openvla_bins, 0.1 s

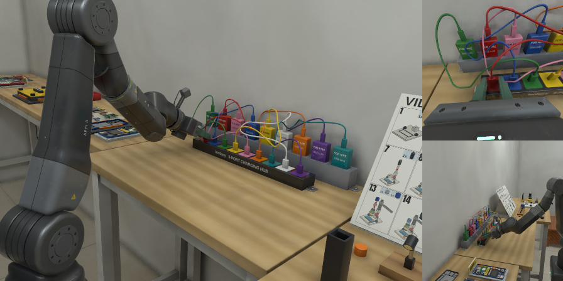R -26 -20 1196, 62 32 72, 68 24 -69, 26. Base. Camera 385, 4 -95 -29

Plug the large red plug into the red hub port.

126 127 126 128 128 128 60 128 128 128
